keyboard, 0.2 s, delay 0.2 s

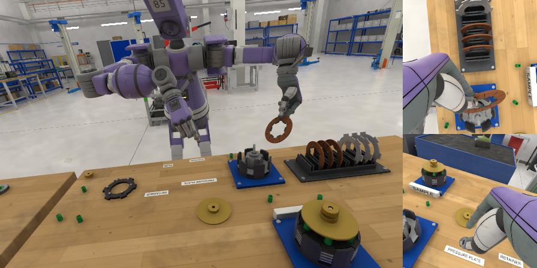R -39 271 581, 37 93 2, 7 0 -100, 9, tips 15 29 124, 15 64 126, 6 44 74, -10 40 66. L 247 239 614, -55 66 -51, -64 -73 -26, 0, tips 15 -39 124, 16 -54 126, 7 -45 64, -10 -42 56. Base. Camera 440, -4 41 91, 100 9 0

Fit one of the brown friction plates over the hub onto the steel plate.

R> x1 L> a11 f6 w3 k4 q3 j6
